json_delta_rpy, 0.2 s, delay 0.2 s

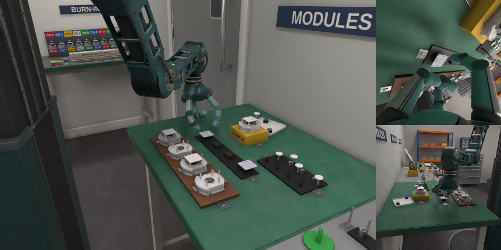R 321 278 42, 14 -55 -83, 21 -80 56, 52, tips 0 29 108, 32 18 152, -32 18 153. Base. Camera 133 -533 429, 15 90 -42, 98 -17 -2

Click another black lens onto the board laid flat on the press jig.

{"arm": {"position": {"x": 0.0, "y": 0.0, "z": 0.8}, "grip": 0.17, "index": {"index_x": -5.1, "index_y": -3.1, "index_z": 0.1}, "middle": {"middle_x": 2.9, "middle_y": -1.3, "middle_z": -0.5}}}
